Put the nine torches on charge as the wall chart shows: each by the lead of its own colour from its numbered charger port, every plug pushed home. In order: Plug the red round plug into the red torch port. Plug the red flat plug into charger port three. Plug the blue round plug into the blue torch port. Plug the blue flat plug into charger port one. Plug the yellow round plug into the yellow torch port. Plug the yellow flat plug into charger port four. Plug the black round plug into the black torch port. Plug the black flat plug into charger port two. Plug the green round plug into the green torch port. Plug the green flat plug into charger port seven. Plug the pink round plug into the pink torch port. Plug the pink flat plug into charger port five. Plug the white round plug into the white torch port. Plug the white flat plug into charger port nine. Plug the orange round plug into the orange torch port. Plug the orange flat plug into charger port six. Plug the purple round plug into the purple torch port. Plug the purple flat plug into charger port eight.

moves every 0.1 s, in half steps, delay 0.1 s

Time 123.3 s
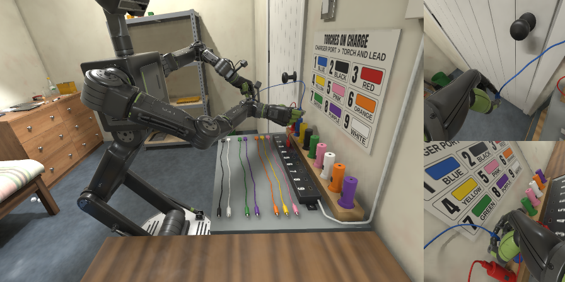C526 R581579455595519523524499403001t518535606i519557608m507545563r490543556l478542551e484571409 L542578517530592476437500422004t513467624i515440626m507455564r490457557l479458552e477518575

R494506499499500496500
R496508498
R497506497
R497506497499500498500
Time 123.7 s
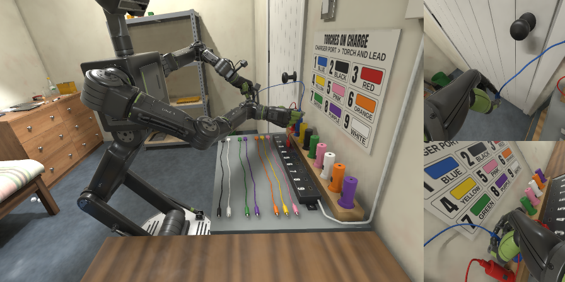C526 R581580455596517523524498403001t518535606i519557608m507545563r490543556l478542551e483571410 L542578517530592476437500422004t513467624i515440626m507455564r490457557l479458552e477518575

R497504500496500498500
R497504500493500498500
R497506497492500499500t500505498
R497506497
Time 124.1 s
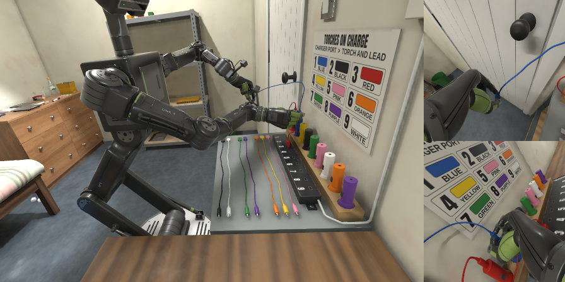C526 R581581455596517522524494403001t519535606i519557607m507545563r490543556l478542551e483572410 L542578517530592476437500422004t513467624i515440626m507455564r490457557l479458552e477518575

Rt500506498i501494497
Rt500507497
Rt500508497i501493496
Rt499508496i501492495m500500499 Lt501489497
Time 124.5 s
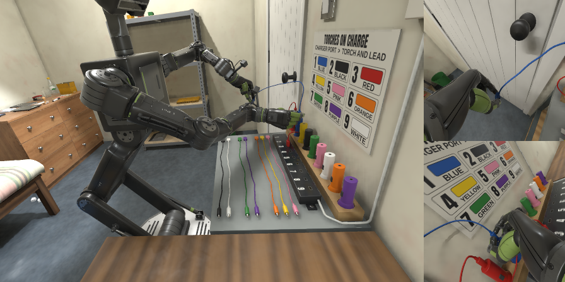C526 R581582455596517522524492403001t519535606i519557607m507545563r490543556l478542551e483572410 L542578517530592476437500422004t513467624i515440626m507455564r490457557l479458552e477518575

R499502498498500501500t500511495i502489494
R499504498493500504500t501517490i504484489m500499500
R499504498484500506500t501518489i504483488e507488502
R499508498481500502500t501518489m500500501
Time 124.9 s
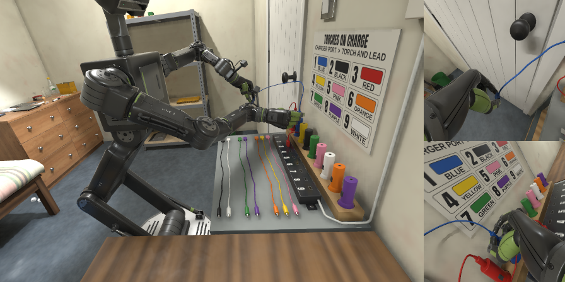C526 R581582455596519522524489404000t519536606i519556607m507545563r490543556l478542551e483571410 L542578517530592476437500422004t512467624i515440626m507455564r490457557l479458552e477518575

R499514496483500498500m500501500
R497520497486500499500i504483488
R496522495489500499500t499518490
R496522495489500499500
